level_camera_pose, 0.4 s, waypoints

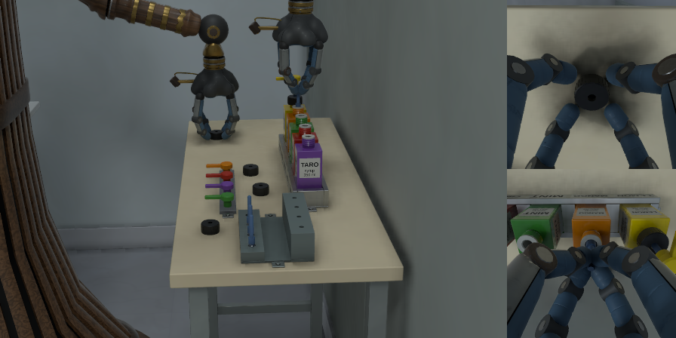R 104 456 1866, -2 100 1, 68 1 73, 2, tips 0 -12 178, 11 -1 179, 0 10 178, -11 -1 179. L -113 635 2091, 0 100 -1, -74 0 67, 49, tips 0 35 178, 35 1 179, 0 -34 179, -34 0 178. Base. Camera 656, 0 34 94, 100 1 0
R526614716498600501568501573002t500500500i500500500m500500500r500500500 L472659773500600499426500567049t500500500i500500500m500500500r500500500 B500500500

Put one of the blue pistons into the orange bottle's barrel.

R526617717498600501568501573000t500510494i483500490m500487492r517500490 L472659773500600500427500568049t500499500r501500500 B501500500
